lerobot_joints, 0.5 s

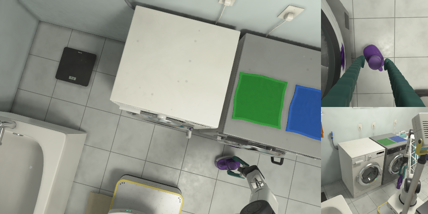R joints 44 55 110 -1 15 54, 626 -554 279, 0 0 -100, -99 14 0, 84. Torso joints 180. Camera 730 49 2171, 10 2 -99, 25 -97 1
{"j1.pos": 44.3, "j2.pos": 54.7, "j3.pos": 109.5, "j4.pos": -0.6, "j5.pos": 15.5, "j6.pos": 54.2, "grip.pos": 44, "t1.pos": 180.3}

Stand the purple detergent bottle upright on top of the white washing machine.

{"j1.pos": 44.6, "j2.pos": 54.4, "j3.pos": 111.3, "j4.pos": 0.8, "j5.pos": 12.0, "j6.pos": 38.7, "grip.pos": 44, "t1.pos": 180.3}
